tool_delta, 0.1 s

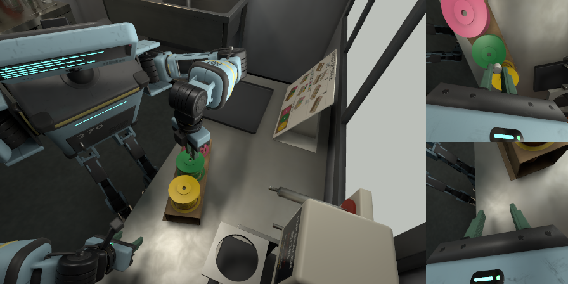R -221 678 195, 14 82 56, 97 0 -24, 55. L -46 542 410, 1 100 1, 68 0 -74, 18. Base. Camera 751, 3 77 64, 100 -3 0

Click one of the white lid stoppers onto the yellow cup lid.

R500500500 L456527504499499499482 B500500500
